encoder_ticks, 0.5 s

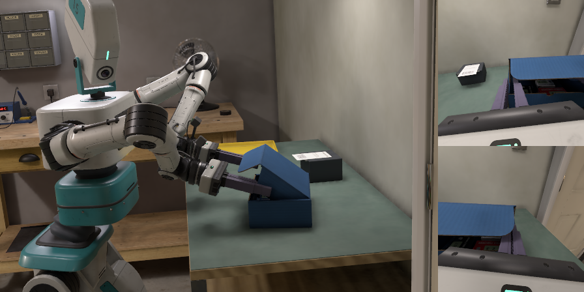R joints 109 32 -129 133 12 -91 128, 544 -151 99, 96 -5 -27, -8 -99 -8, 2. L joints 117 9 -127 133 30 -98 141, 501 65 113, 96 2 -28, 5 -100 8, 14. Torso joints 275. Base. Camera 625 -1552 548, -14 96 -23, 99 12 -7
3291,2412,585,3562,2183,1016,3504,2,3381,2153,608,3562,2388,932,3658,14,275,0,0,2048

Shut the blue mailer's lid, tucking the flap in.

3291,2410,586,3559,2189,1018,3502,4,3607,2367,598,3506,2680,1334,3220,17,276,0,0,2048
